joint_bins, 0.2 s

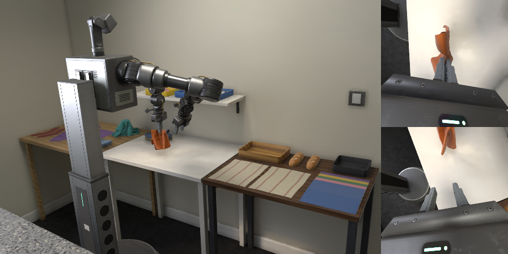R joints 62 67 -91 132 -42 -17 51, 372 -240 1048, 19 51 -84, 98 -9 17, 40. L joints 88 -5 -123 89 -57 -1 -81, 456 3 984, 0 0 -100, 100 8 0, 4. Torso joints 940. Base. Camera -1066 -1552 1645, 73 62 -29, 63 -77 -6

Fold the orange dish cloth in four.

118 118 129 118 143 121 131 92 128 128 127 121 129 131 123 14 128 128 128 128
